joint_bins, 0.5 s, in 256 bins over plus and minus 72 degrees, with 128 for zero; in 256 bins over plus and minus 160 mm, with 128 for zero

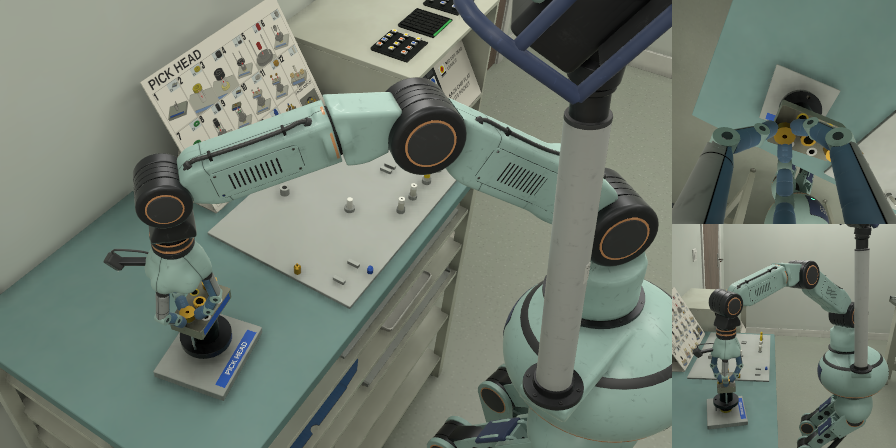R joints -56 46 53 -8 76 134, 358 535 158, 0 0 -100, 24 -97 0, 18, tips 0 -17 146, 15 8 146, -14 9 146. Torso joints 258. Base. Camera -285 889 1041, 49 -52 -70, -72 -69 1

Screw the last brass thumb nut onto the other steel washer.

128 128 129 128 128 150 5 128 128 128 128 128 128 128 128 128 128 128 128 128
